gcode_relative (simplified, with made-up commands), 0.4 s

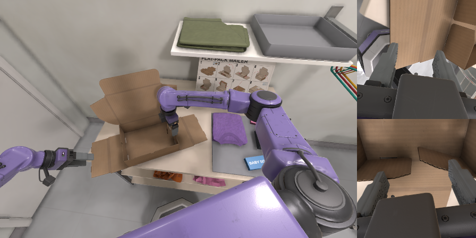R 503 -118 870, 1 0 -100, 99 17 1, 93. L 469 291 849, 7 -61 -79, -6 -79 60, 55. Base. Head -20 54. Camera 116 -24 1470, 56 -20 -81, -34 -94 0

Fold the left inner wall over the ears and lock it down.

T1 G91 G1 X-0.1 Y-0.6 Z-3.3 A0.0 B0.0 C0.0 S94.0
T2 G91 G1 X-12.2 Y34.3 Z-67.7 A-14.0 B3.4 C-1.1 S55.3
